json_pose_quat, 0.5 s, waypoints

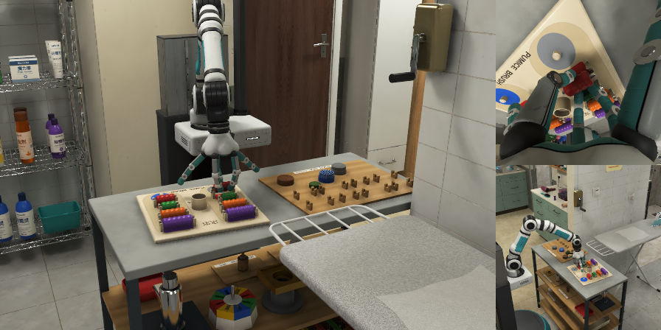R 582 -166 49, 14 0 -99, 99 -9 14, 30, tips 0 -20 151, 118 -38 124, 14 20 150, -14 20 149, -112 -36 129. Base. Camera 1829 -682 598, -85 40 -34, 43 90 0
{"arm": {"position": [0.582, -0.166, 0.049], "rotation": [0.049, 0.738, 0.672, 0.050], "gripper": 0.030, "thumb": [0.000, -0.020, 0.151], "index": [0.118, -0.038, 0.124], "middle": [0.014, 0.020, 0.150], "ring": [-0.014, 0.020, 0.149], "little": [-0.112, -0.036, 0.129]}, "base": [0.000, 0.000, 0.000]}

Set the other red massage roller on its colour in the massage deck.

{"arm": {"position": [0.582, -0.166, 0.035], "rotation": [0.050, 0.735, 0.675, 0.047], "gripper": 0.016, "thumb": [0.000, -0.015, 0.148], "index": [0.117, -0.038, 0.124], "middle": [0.014, 0.016, 0.149], "ring": [-0.012, 0.016, 0.148], "little": [-0.112, -0.037, 0.129]}, "base": [0.001, 0.000, 0.000]}
